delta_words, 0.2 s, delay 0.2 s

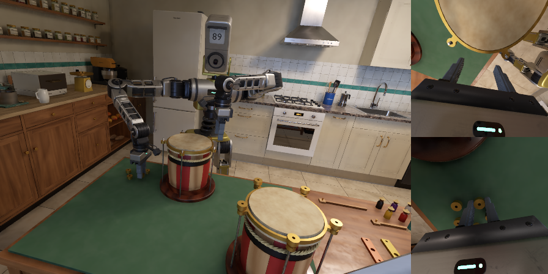R -246 533 856, 0 100 0, -20 0 -98, 24. L 83 311 855, 0 100 0, -10 0 99, 68. Base. Camera 572, 3 36 93, 100 -8 0

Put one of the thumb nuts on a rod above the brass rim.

R right 4 up 48 near 6 ccw 2 tipleft 1 close 24 L right 36 up 8 away 18 tipaway 0 B500500500
